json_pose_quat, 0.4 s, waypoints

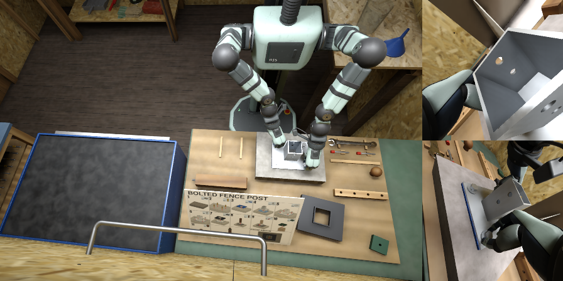R 456 5 93, 0 -1 -100, 84 54 -1, 6, tips 13 27 104, 13 54 105, 6 37 62, -8 34 54. L 551 125 94, -1 -1 -100, -100 0 1, 5, tips 13 -27 104, 13 -52 105, 6 -37 60, -8 -34 54. Base. Camera 889 -161 1136, -38 -12 -92, -10 99 -9
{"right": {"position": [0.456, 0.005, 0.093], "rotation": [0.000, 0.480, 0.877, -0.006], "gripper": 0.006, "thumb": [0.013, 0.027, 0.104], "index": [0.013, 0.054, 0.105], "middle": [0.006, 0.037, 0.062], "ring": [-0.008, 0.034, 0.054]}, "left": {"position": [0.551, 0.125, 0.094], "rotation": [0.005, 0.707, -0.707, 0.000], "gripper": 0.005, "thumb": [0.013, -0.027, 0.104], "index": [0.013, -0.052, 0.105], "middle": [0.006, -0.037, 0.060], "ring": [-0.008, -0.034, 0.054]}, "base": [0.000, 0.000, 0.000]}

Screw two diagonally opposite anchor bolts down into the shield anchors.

{"right": {"position": [0.455, 0.005, 0.093], "rotation": [-0.002, 0.541, 0.841, -0.001], "gripper": 0.000, "thumb": [0.014, 0.044, 0.098], "index": [0.015, 0.039, 0.099], "middle": [0.006, 0.037, 0.056], "ring": [-0.008, 0.034, 0.050]}, "left": {"position": [0.552, 0.124, 0.094], "rotation": [0.004, 0.654, -0.757, -0.002], "gripper": 0.000, "thumb": [0.015, -0.044, 0.098], "index": [0.016, -0.038, 0.100], "middle": [0.006, -0.037, 0.055], "ring": [-0.008, -0.034, 0.050]}, "base": [0.000, 0.000, 0.001]}
